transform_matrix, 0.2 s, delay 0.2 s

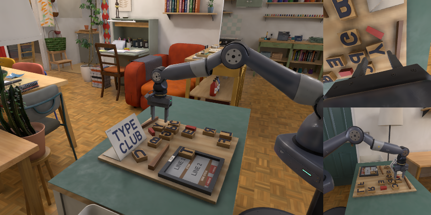R 583 -398 72, 0 0 -100, 82 -57 0, 59. Base. Camera 781 550 540, -20 -90 -39, -98 21 2
matrix: 0.570 0.822 -0.001 0.583 0.822 -0.570 0.000 -0.398 -0.001 -0.001 -1.000 0.072; gripper: 0.059
base: 0.000 0.000 0.000

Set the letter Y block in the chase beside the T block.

matrix: 0.572 0.820 0.001 0.583 0.820 -0.572 -0.003 -0.397 -0.002 0.003 -1.000 0.065
